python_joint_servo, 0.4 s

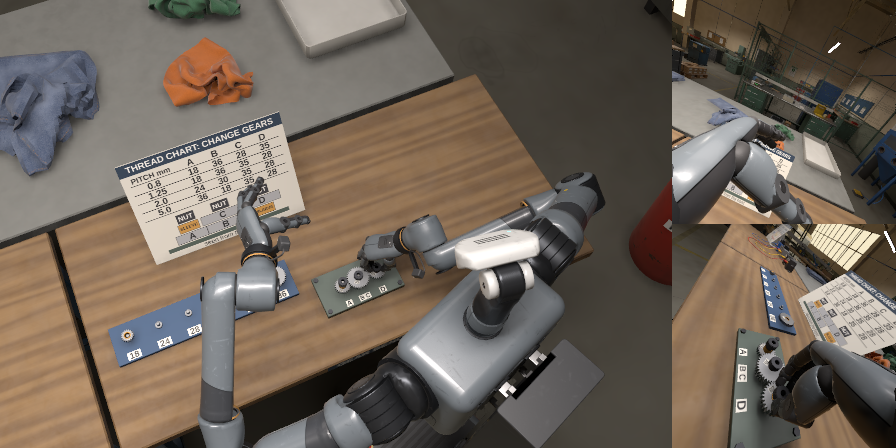R joints 8 63 -60 134 11 -49 44, 377 -109 929, -2 1 -100, 81 59 -2, 16, tips 16 30 124, 25 62 124, 6 63 124, -14 43 56. L joints 23 61 5 127 -102 58 -103, 485 84 1364, 15 -88 -45, -99 -15 -4, 96, tips 17 13 122, 29 -106 123, 6 -107 125, -18 -107 121. Torso joints 798. Base. Camera -66 464 2581, 32 -31 -89, -69 -72 0
right.servo_j([0.134, 1.105, -1.039, 2.336, 0.196, -0.858, 0.763])
right.gripper.move(0.016)
right.move_thumb(0.016, 0.030, 0.124)
right.move_index(0.025, 0.062, 0.124)
right.move_middle(0.006, 0.063, 0.124)
right.move_ring(-0.014, 0.043, 0.056)
left.servo_j([0.405, 1.066, 0.084, 2.218, -1.785, 1.008, -1.804])
left.gripper.move(0.096)
left.move_thumb(0.017, 0.013, 0.122)
left.move_index(0.029, -0.106, 0.123)
left.move_middle(0.006, -0.107, 0.125)
left.move_ring(-0.018, -0.107, 0.121)
torso.move(0.798)
base.move(0.000, 0.000, 0.000)

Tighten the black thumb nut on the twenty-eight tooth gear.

right.servo_j([-0.056, 0.651, -0.987, 2.230, -0.322, -1.477, 1.340])
right.gripper.move(0.001)
right.move_thumb(0.018, 0.043, 0.120)
right.move_index(0.024, 0.056, 0.122)
right.move_middle(0.006, 0.057, 0.122)
right.move_ring(-0.013, 0.043, 0.057)
left.servo_j([0.410, 1.065, 0.079, 2.216, -1.789, 1.007, -1.801])
